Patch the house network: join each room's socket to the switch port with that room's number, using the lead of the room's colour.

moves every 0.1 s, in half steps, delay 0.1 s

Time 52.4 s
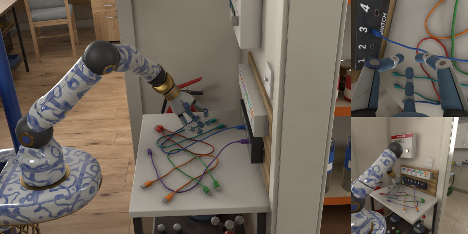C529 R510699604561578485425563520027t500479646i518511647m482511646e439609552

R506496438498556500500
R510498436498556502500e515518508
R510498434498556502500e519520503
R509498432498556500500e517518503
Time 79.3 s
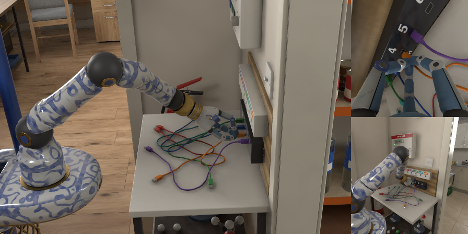C529 R536699590581558500442581498000t500496643i508503644m493503644e442614542

R514496500t500519487i471485475m528485476
R520496501t500520486i470484474m528485475
R524498500i469483473m529484474
R524498500t500520485i469483471m530483472
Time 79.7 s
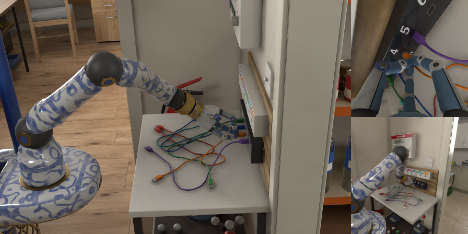C529 R538699590581559500441581498000t500497642i508504644m493504644e442614543

R524498500t500521484i468482470
R524500498i467481469m531482470
R524502498t500521484i467480468m532481469
R524502498502500498500t500521483i466480467m533480467
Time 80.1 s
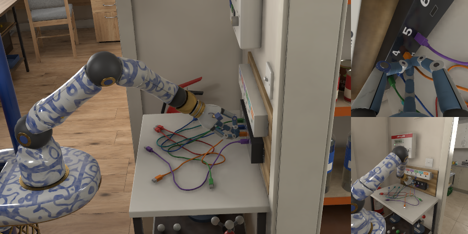C529 R538698590581559500441581499000t500498642i508505644m492505644e442614543

Ri466479466
R522502498t500520484i467480468m532481469
R510502500t500515489i472483477m527484477
R500500500t500512492i476485481m523486481
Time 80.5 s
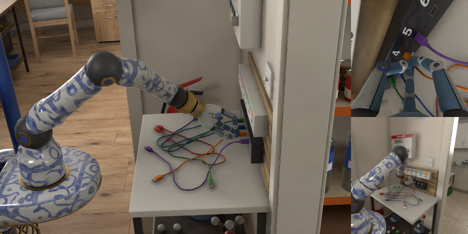C529 R538698590581559500441581499000t500498642i508505644m492505644e442614543

R498500500t500505496i483490488m516490488
Rt500492501i498499497m501499497
Rt500483504i509506502m490506502
Rt500484504i511507503m489507503
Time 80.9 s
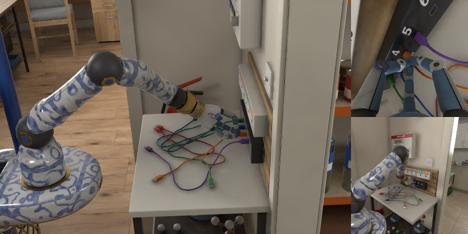C529 R538698590581559500441581499001t500493643i508504644m492504643e442613543

Ri511507503
Ri505503501
hold
R496496499
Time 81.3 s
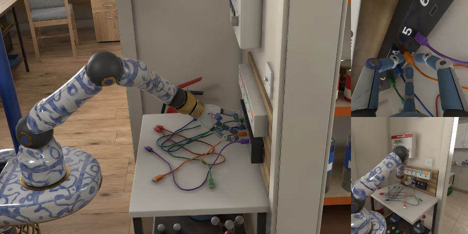C529 R538698590581558500442581499027t500479647i519511647m481511647e442614543

R486480500500498500500
R471462507498496502500
R456450529499488506500
R450454555500480512500
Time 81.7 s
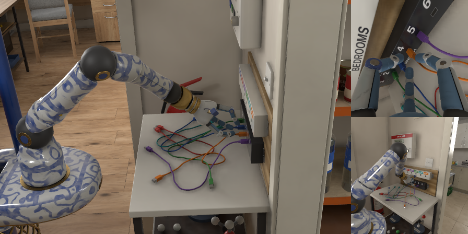C529 R532691593580560504440580496027t500479647i519511647m481511647e435607543

R460476577498474514500
R475504595498472514500
R482516600499472516500e526518524
R482520600497470517500e534526523
